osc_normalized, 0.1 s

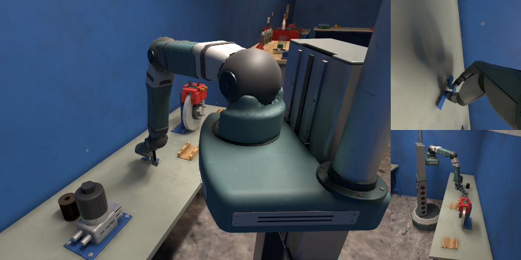R 385 -524 29, -18 -58 -79, 95 -30 0, 6, tips 15 30 124, 16 59 126, 7 44 69. Base. Camera 165 453 671, 0 -89 -46, -100 1 -1

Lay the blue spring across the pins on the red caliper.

[0.000, 0.000, 0.011, 0.000, 0.000, 0.000, 1.00, 0.000, 0.000, 0.000, 0.000, 0.000, 0.000, 0.000, 0.000, 0.000, 0.000, 0.000, 0.000]
